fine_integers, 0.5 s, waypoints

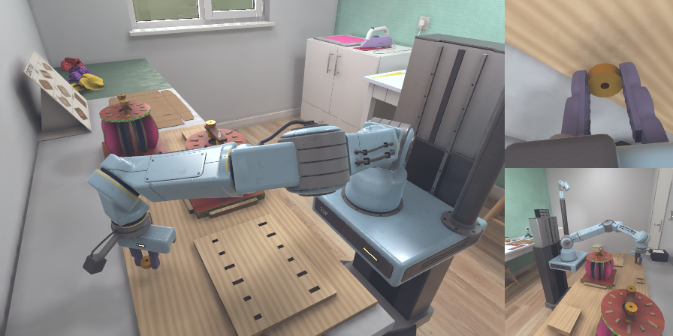R 686 -15 50, 0 -1 -100, -78 62 0, 24. Base. Camera 677 475 540, -38 -76 -53, -89 45 0
68608,-1549,5019,13683,-28268,85,2447,0,0,0

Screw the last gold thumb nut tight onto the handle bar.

64641,-4261,17293,21392,-23036,47,2067,1,-1,0
